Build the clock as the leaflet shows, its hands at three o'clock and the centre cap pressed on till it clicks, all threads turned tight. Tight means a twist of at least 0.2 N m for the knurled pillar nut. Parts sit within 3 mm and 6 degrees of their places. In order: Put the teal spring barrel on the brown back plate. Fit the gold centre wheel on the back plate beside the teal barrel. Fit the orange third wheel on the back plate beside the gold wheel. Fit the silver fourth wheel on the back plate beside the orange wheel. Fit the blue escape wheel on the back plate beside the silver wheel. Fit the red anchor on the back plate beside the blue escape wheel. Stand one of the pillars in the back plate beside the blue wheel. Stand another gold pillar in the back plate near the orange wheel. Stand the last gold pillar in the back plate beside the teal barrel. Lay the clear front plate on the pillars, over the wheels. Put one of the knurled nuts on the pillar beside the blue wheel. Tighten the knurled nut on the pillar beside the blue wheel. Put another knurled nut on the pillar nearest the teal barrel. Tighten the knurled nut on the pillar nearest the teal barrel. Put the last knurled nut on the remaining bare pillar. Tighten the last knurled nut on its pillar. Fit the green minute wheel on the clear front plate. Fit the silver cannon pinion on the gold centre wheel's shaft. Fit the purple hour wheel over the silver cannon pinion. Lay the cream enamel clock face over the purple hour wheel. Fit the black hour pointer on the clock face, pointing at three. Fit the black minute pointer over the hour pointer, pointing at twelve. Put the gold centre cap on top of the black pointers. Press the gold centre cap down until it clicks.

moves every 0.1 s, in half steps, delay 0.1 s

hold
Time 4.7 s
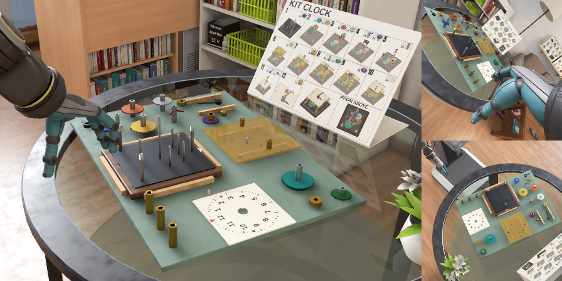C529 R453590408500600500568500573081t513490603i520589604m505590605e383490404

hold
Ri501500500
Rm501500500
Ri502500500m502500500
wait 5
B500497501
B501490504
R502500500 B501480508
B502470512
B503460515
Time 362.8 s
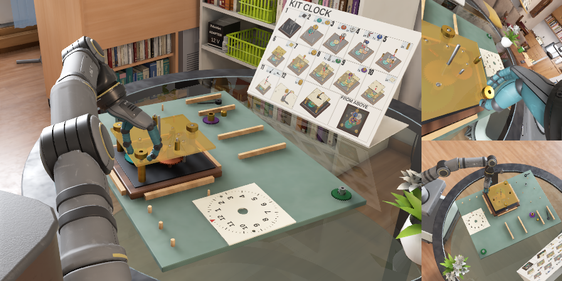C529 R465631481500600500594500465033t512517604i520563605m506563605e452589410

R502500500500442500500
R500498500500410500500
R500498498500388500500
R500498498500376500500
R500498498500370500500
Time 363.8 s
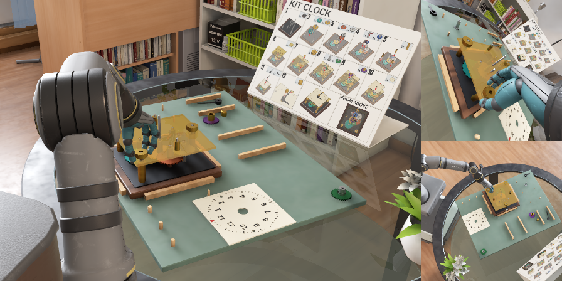C529 R464632481500600498538502593033t512517604i520563605m506562605e464559382

R504496501502386500500
R507496503502388500500
R505496503502384502500
R503496504501378504500
R503494504501372506500
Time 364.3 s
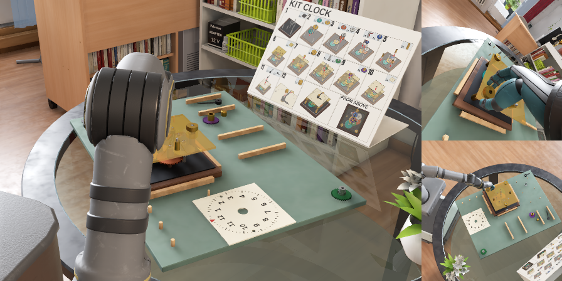C529 R464632481502600499465502594033t512517604i520563605m506562605e475559383

R503494504501370506500
R502494502501370504500
R502496502501370504500
R504500501498380502500
R506502501498394502500
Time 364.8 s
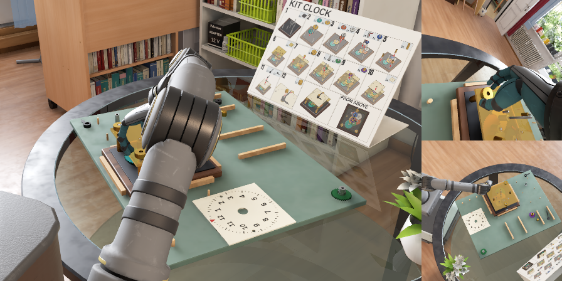C529 R464631481501600501404501527033t512517604i520563605m506562605e489572397

R504502499498406502500
R504500497498432500500
R504502497498460500500
hold
R502500498
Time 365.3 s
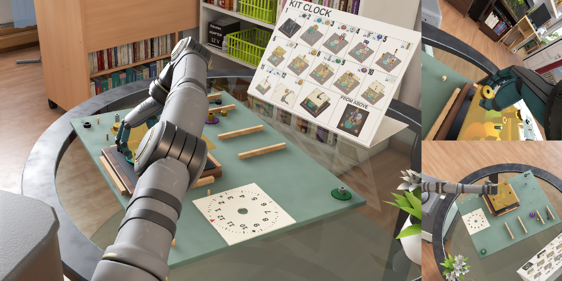C529 R465631481500600500403500474033t512517604i520563605m506562605e485593413

hold
hold
hold
R502500498t500505500i500496500m500496500
Rt500506500i500495500m500495500
Rm500495500
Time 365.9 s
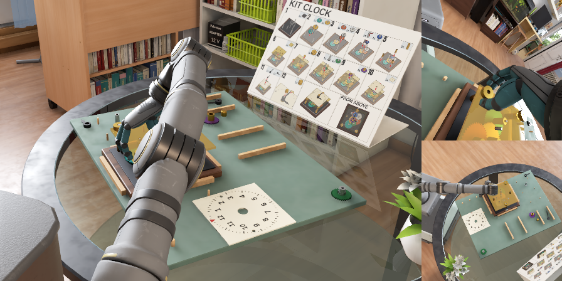C529 R464631481500600500404500473027t513520605i520560605m506560605e484594414

Rt500505500i500495500m500495500
Rt500499500i500495500m500495500
R500498500500504500500t500499500i500495500m500495500
R500498500500530500500t500501500i500499500m500499500
R502498500500558500500t501509498i499498499m500498498
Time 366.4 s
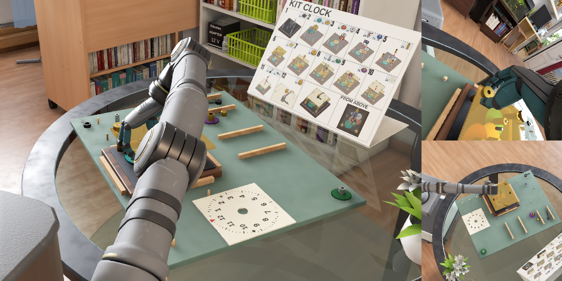C529 R464631481500600500403500477022t512520605i520555606m506554606e485592413

R502498498500586500500t501516496i499495499m500495498
R502498498500604500500t502520494i498492498m499493497
R500498498500618500500
R500498498500626500500t504519494i499491497m499492497
R500498498502630500500
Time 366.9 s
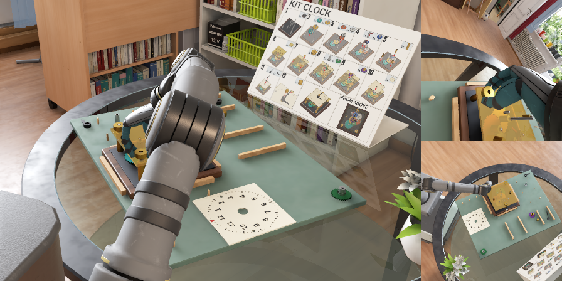C529 R465631481501600499412501548018t511523604i520554605m505553605e489570395

R500498498502630500500
R500498498502628500500
R500498498502624502500
R498498498502618502500
R498498498502614502500
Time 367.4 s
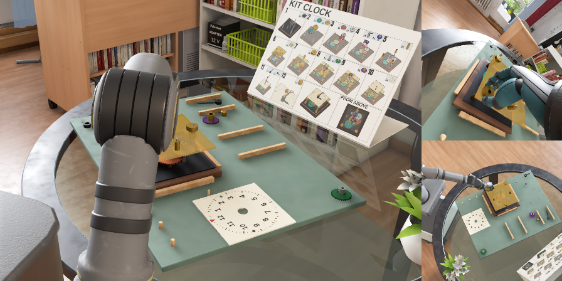C529 R465632481500600499477501597018t511524604i521554605m505554605e477560383

R496496501502612500500
R498496500502616498500
R498496502502622498500
R498496502502628498500
R498496502502632498500
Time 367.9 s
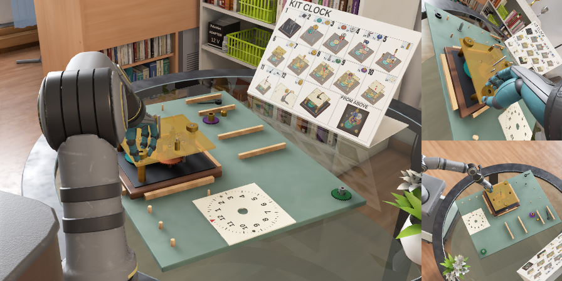C529 R465631481498600499564501576018t511524604i521555605m505554605e460561385

R498496502499632496500
R498498502499632496500
R498498502500626498500
R498496502500622498500
R498498500500602498500t505518495i498491497
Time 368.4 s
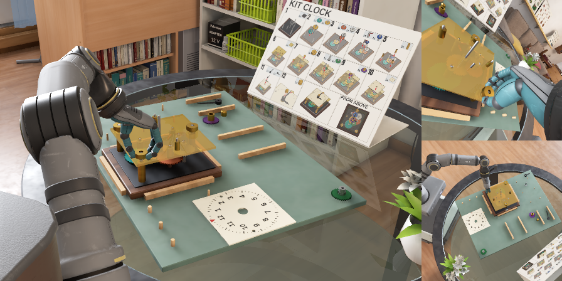C529 R465631481499600500600501502018t511524604i521554605m505554605e452573398

R500498500500566498500
R500498498500532500500
hold
hold
hold
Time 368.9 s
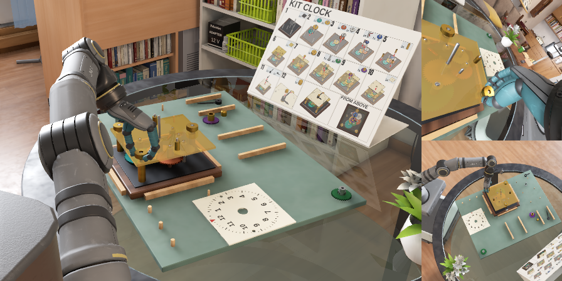C529 R465631481500600500594500465018t512524604i521554605m505554605e452588410

Rt503511497i499494498m500495498
Rt500502500i500499500m500499500
Rt500499500i500501500m500501500
Rt500498500i500501500m500501500
Rt500498500i500502500m500502500
Rt500498500i500502500m500502500
Rt500494500i499506500m500507500
Rt501495500i499505500
Ri499503500m501504500
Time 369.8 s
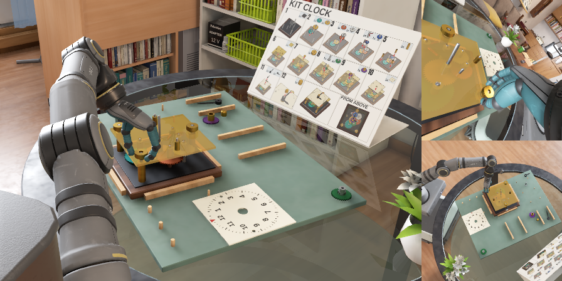C529 R464631481500600500594500465029t512519605i521560605m504560606e452589410

hold
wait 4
R502500500500486500500
R502500502500454500500
R500498500500418500500
R500498498500392500500
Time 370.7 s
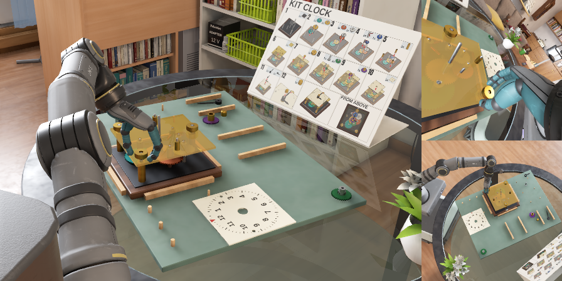C529 R465631481500600500596500472033t512516605i520562605m505563606e451585408

R500498498500378500500
R500500498500372500500
R500498498500370500500
R500498498500370500500
R500498498502372502500
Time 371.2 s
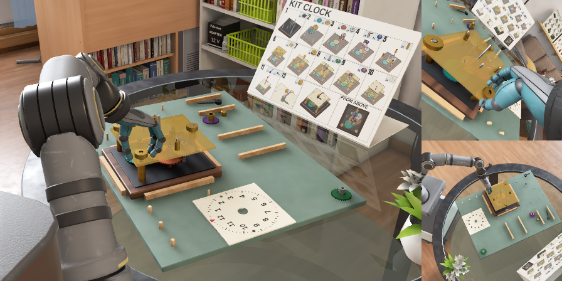C529 R464631481500600499579500561033t512516605i520562605m505563606e458562387

R502498498502376502500
R502498500502382502500
R504496501502386500500
R507496503502390500500
R507496503502388502500
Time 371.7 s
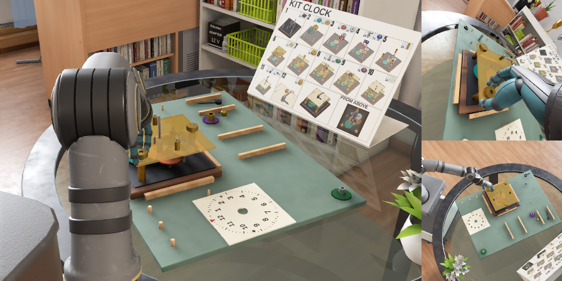C529 R464632480500600499511501599033t512516605i520562605m505563606e468558381

R505496503501382504500
R501496504501374504500
R501494504501370504500
R500496502501370504500
R502496502499370504500
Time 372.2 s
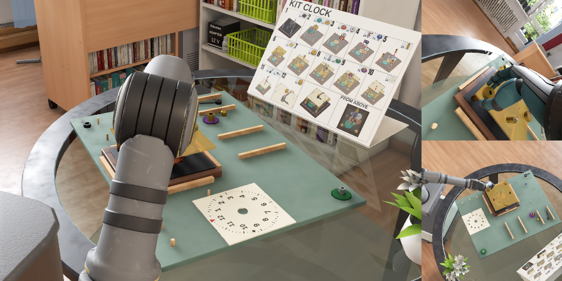C529 R464632481502600499432502573033t512516605i520562605m505563606e484564388

R504498499499374504500
R504500499499382504500
R504500499498394502500
R504502499498426500500
R504502497498460500500
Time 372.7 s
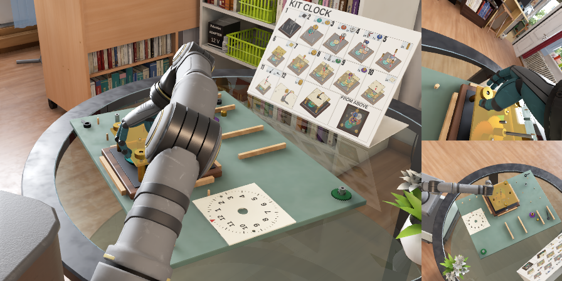C529 R464631481500600501400500493033t512516605i520562605m505563606e489584408

hold
hold
hold
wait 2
Rt500507500i500494500m500494500
hold
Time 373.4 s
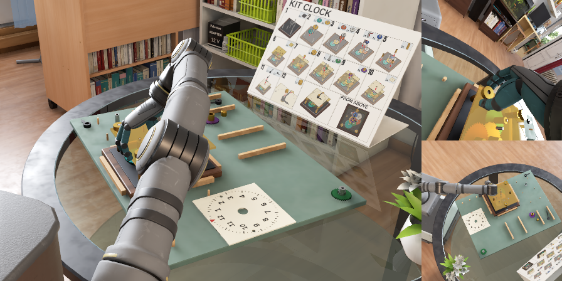C529 R464631481500600500403500476033t512516605i520562605m505563606e485592413

Ri500494500m500494500
Ri500494500m500494500
Rt500500499i500494500m500494500
R500498502500504500500i500499499m500493499
R500498502500532500500t501508498i499497499m500497498
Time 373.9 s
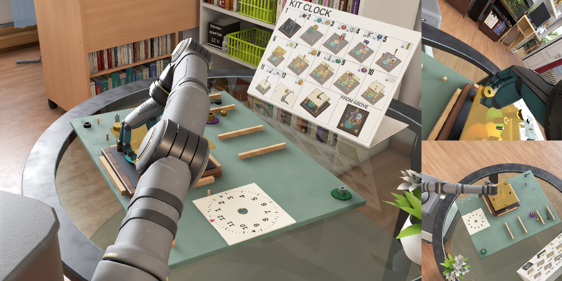C529 R464631481500600500403500476021t512520605i520554606m505554606e485592413

R502498502500562500500t501516496i499494498m500495497
R502498498500592500500t502521494i499491497m499493496
R502498498500610500500t502519495i499490497
R502498498500622500500t502513497i499493498m500495498
R502498498500626500500t503515496i498493498m500495498
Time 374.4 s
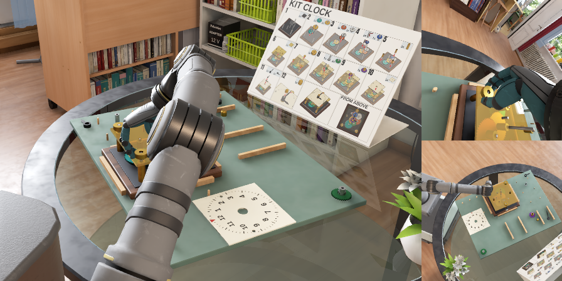C529 R464631481500600499402500520018t511522604i521554605m505553605e490577401

R502498498502628500500t504517495i498492498m500494498
R502498498502628500500t504519494i498491497m500493497
R500498498502626500500
R500498498502622500500t504518495
R498498498502616502500
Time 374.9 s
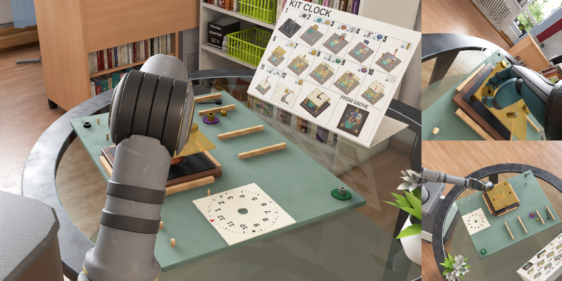C529 R465632481500600499465501594018t511523604i520554605m506554605e476559383

R496496499502612502500
R496496501502612500500
R496496501500616498500
R498496502499622496500
R498496502501628496500t505516495i498489497m499490496
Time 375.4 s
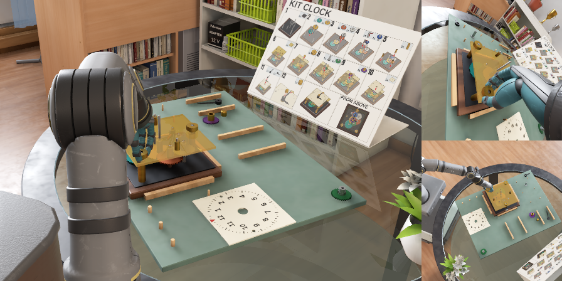C529 R465632481498600499546502589018t511524604i520555605m506554605e462560383

R498496502501630496500
R498496502501630496500
R498496502500630498500
R498498502500624498500t505518495m500493497
R498498502500620498500
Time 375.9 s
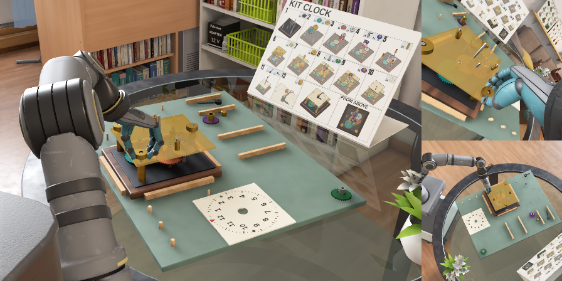C529 R465631481499600500597501525018t512523604i520554605m505553605e453570395

R498498500500594498500
R498498500500558498500
hold
hold
hold
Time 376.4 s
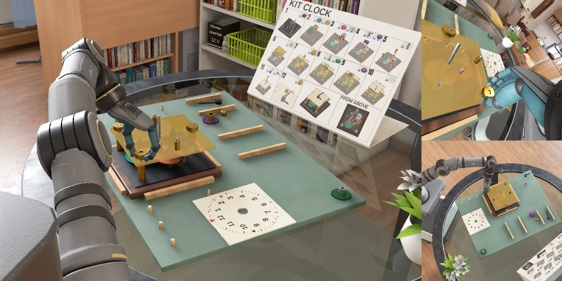C529 R465631481500600501594500466018t511523604i520554606m505554605e452588410

hold
Rt503509498i499495499m500496499
Rt499500500i500499500m500499500
Rt500499500i500501500m500501500
Rt500498500i500501500m500502500
Rt501498500i500502500m500502500
Rt501498500i500503500m500503500
Rt501495500i500507499m500507499
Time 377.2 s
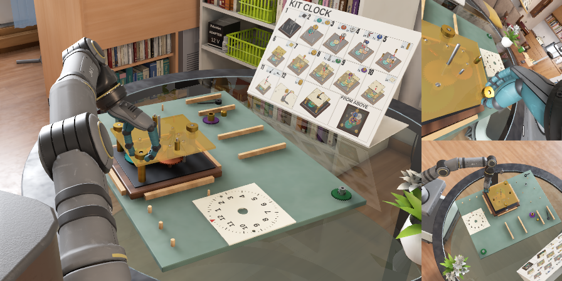C529 R465631481500600501594500465023t511521605i520556606m505557606e452588410

Rt501496500i500505499m500506499
Rt501497500m500503500
Rt501499500i500501500
hold
hold
R500500500500482500500
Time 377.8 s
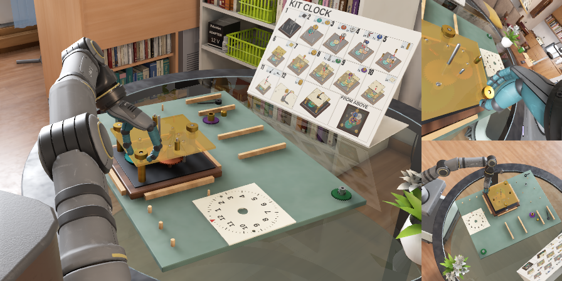C529 R465631481500600500594500465033t512516605i520562605m505562606e452589410

R500500500500446500500
R500498500500412500500
R502498498500384500500
R502498498500370500500
R500498498500360500500
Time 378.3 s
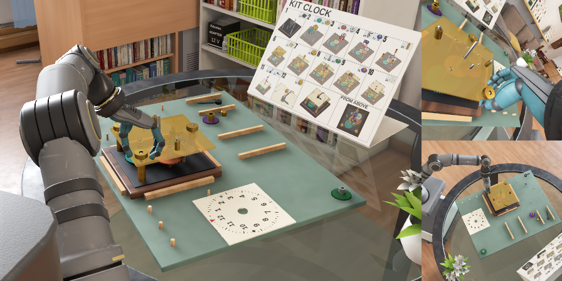C529 R465631481500600500599500514033t512516605i520562605m505562606e451575400

R500498498500358500500
R500498498500356500500
R500500498500358502500
R502498498502368502500
R504496499502380502500
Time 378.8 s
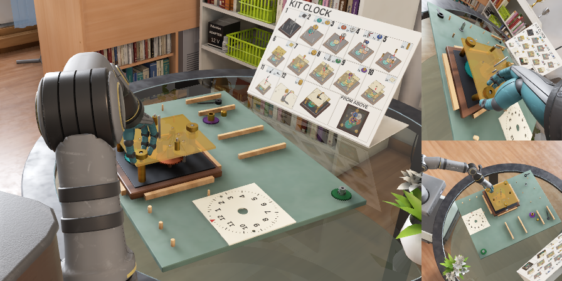C529 R464632481500600498539502592033t512516605i520562605m505562606e462560383

R504496501502386500500
R505496503502386500500
R503496504502382502500
R503494504503374504500
R503494504501366506500
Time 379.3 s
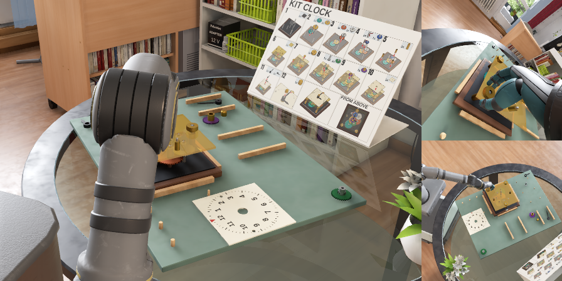C529 R464632481502600499449502586033t512516605i520562605m505562606e480561386

R503494504501360506500
R502496502501360504500
R502498502501366504500
R504500499498376502500
R504502499498402502500
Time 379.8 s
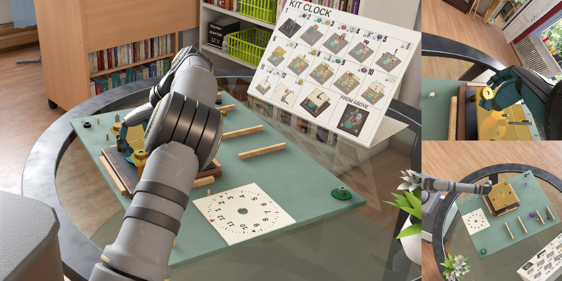C529 R464631481501600501401501514033t512516605i520562605m505562606e490575400

R506502497498440500500
R504502497
hold
hold
hold
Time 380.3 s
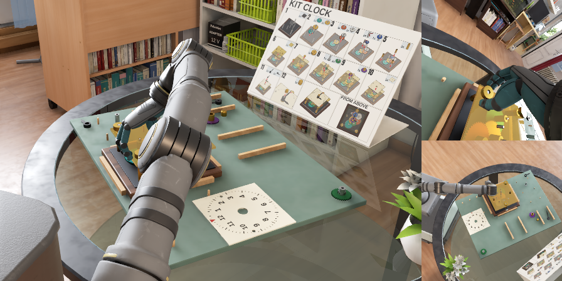C529 R465631481500600500402500479033t512516605i520562605m505562606e486590412

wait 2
Rt500506500i500495500m500494500
R502498498500500502500
Ri500495500m500494500
Rt500505500i500495500m500494500
Rt501500500i500495500m500494500
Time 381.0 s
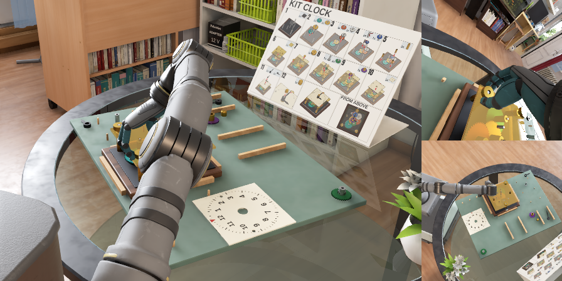C529 R465631481500600500402500479023t512521605i520557605m505556606e486590412

R500498500500506500500i500495500m500499500
R500498502500536500500t501505499i500499500m500497499
R502498500500572500500t501513497i499497499m500495497
R502498500500604500500t501516496i499496498m500494497
R502498498500624500500t502516496i499494498m500493497
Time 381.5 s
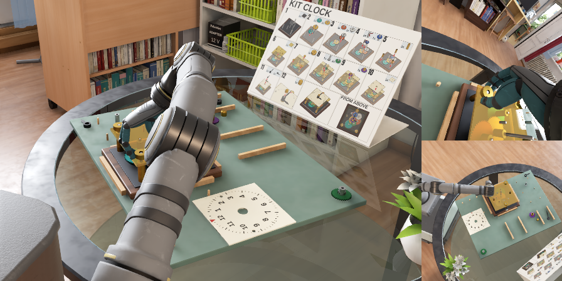C529 R464631481500600500400500503019t512522605i520555606m505553605e489584407

R502498498500636502500t503517495i499493498
R501498496500642502500t504519494m499492497
R501498496502640500500
R499498496502632500500i498493498
R498498498502624500500t505517495
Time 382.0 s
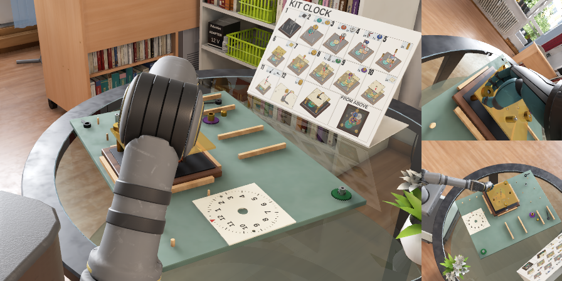C529 R465632481500600499446501584018t510524604i520554605m505553605e484563387

R498498498502616502500
R496498499502612502500i499491497
R496498499502614500500
R496498501502624500500
R496496503502636498500
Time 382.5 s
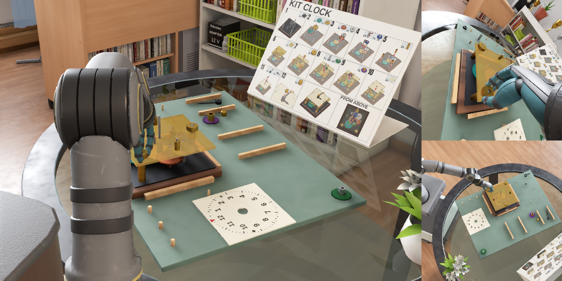C529 R465632481499600499528501596017t511524604i520555605m504553605e468558381

R496496503502642498500
R498496502501644496500
R498496502501642496500
R498496502499638496500t506517495
R498498502500628498500
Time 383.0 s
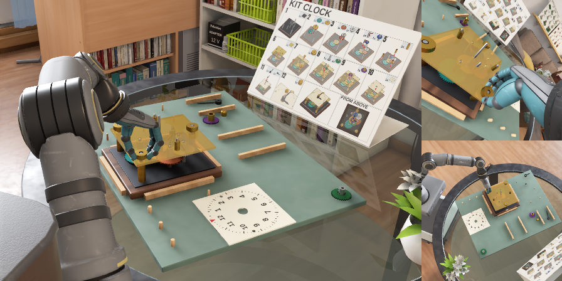C529 R465632481500600500598500518018t510523604i520554605m504553605e452572397

R498498502500614498500
R498498502500578500500
R498498502500542500500
hold
hold
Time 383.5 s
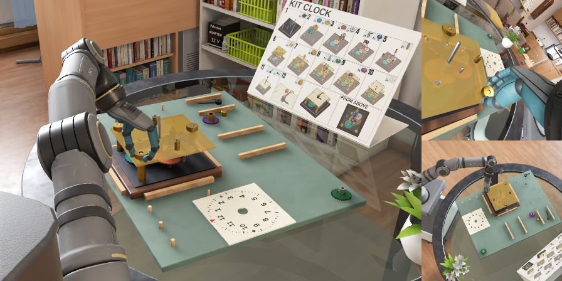C529 R465632481500600499594500466018t511524604i520555605m504553606e452588410

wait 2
Rt504509498i499495499m500496498
Rt499500500i500499500m500499500
Rt500499500i500501500m500501500
Rt500498500i500501500m500501500
Rt501498500i500502500m500502500
Rt501497500i500503500m500502500
Rt501495500i500506500m500507499
